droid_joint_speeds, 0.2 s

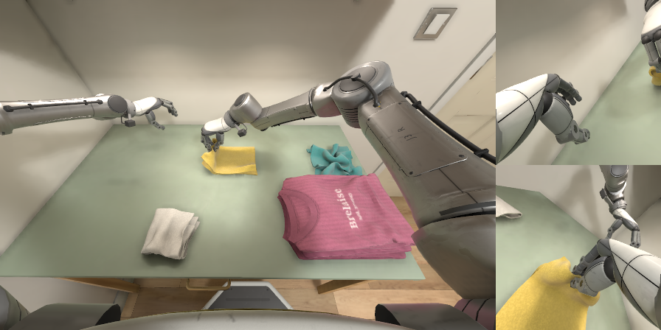R joints 92 23 -115 68 -1 28 91, 655 150 831, 0 19 -98, 2 98 19, 0, tips 17 40 134, 25 55 136, 7 57 137, -11 52 131. L joints 75 74 -88 91 117 -9 -23, 772 347 887, 33 -23 -91, -75 52 -41, 62, tips 12 -12 134, 25 -90 136, 6 -90 135, -11 -90 131. Torso joints 631. Base. Head 0 49. Camera 135 2 1326, 66 0 -76, 0 -100 0

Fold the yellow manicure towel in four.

[-0.25, 0.36, 0.33, 0.28, -0.03, -0.04, -0.30, 1.00, 0.000, 0.000, 0.000, 0.000, 0.000, 0.000, 0.000, 0.000, 0.000, 0.000, 0.000, 0.000, 0.00, 0.00, 0.01, 0.00, 0.00, 0.00, 0.00, 0.40, 0.000, 0.000, 0.000, 0.000, 0.000, 0.000, 0.000, 0.000, 0.000, 0.000, 0.000, 0.000, 0.000, 0.000, 0.000, 0.00, 0.00, 0.00]
